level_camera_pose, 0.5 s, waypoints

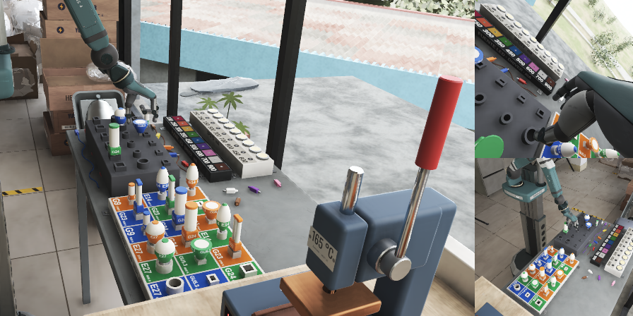R -246 558 1416, 0 100 0, 91 0 41, 43, tips 15 7 124, 15 86 125, 6 44 74. Base. Camera 787, 4 42 90, 100 -10 0
R438640604500600500591500541043t500500500i500500500m500500500 B500500500

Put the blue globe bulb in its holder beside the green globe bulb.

R438640604501600500591500541043i500501500 B361500500
